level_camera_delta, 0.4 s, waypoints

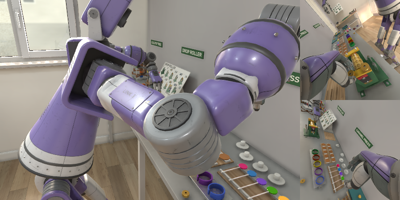R 286 198 522, 1 100 0, 50 0 87, 37, tips 15 21 124, 23 73 125, 6 73 125, -10 40 66. L 31 418 1247, 0 100 0, -43 0 90, 17, tips 19 -31 123, 24 -63 124, 5 -63 124, -10 -43 56. Base. Camera 592, 0 35 94, 100 -1 0

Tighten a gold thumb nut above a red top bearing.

R500500500500500500501t500500500i500499500m500501500r500500500 L500500500500515501485t496471488i498514495m501512494r500499500 B500500500
